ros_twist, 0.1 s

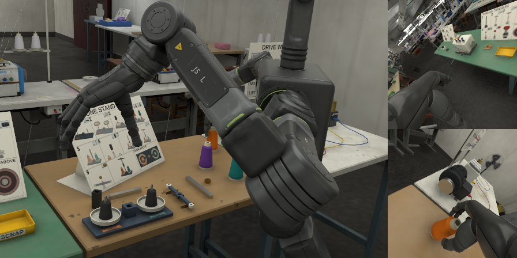R 232 -731 88, 0 0 -100, -64 -77 0, 59, tips 15 10 125, 24 84 125, 6 84 125, -10 40 66, -22 39 59. L 331 431 453, 0 -1 -100, -96 -29 0, 96, tips 15 12 123, 21 -106 124, 4 -106 125, -13 -107 122, -28 -104 102. Base. Camera 93 1070 711, 12 -94 -32, -99 -15 7

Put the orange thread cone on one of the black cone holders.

right_twist: {linear: {x: 0.000, y: 0.000, z: 0.000}, angular: {x: 0.00, y: 0.00, z: 0.00}}
right_gripper: {position: 0.051}
right_thumb: {thumb_x: 0.000, thumb_y: 0.000, thumb_z: 0.000}
right_index: {index_x: 0.000, index_y: -0.013, index_z: 0.000}
right_middle: {middle_x: 0.000, middle_y: -0.012, middle_z: 0.000}
right_ring: {ring_x: 0.000, ring_y: 0.000, ring_z: 0.000}
right_little: {little_x: 0.000, little_y: 0.000, little_z: 0.000}
left_twist: {linear: {x: 0.000, y: 0.000, z: 0.000}, angular: {x: 0.00, y: 0.00, z: 0.00}}
left_gripper: {position: 0.096}
left_thumb: {thumb_x: 0.000, thumb_y: 0.000, thumb_z: 0.000}
left_index: {index_x: 0.000, index_y: 0.000, index_z: 0.000}
left_middle: {middle_x: 0.000, middle_y: 0.000, middle_z: 0.000}
left_ring: {ring_x: 0.000, ring_y: 0.000, ring_z: 0.000}
left_little: {little_x: 0.000, little_y: 0.000, little_z: 0.000}
cmd_vel: {linear: {x: 0.000, y: 0.000}, angular: {z: 0.00}}
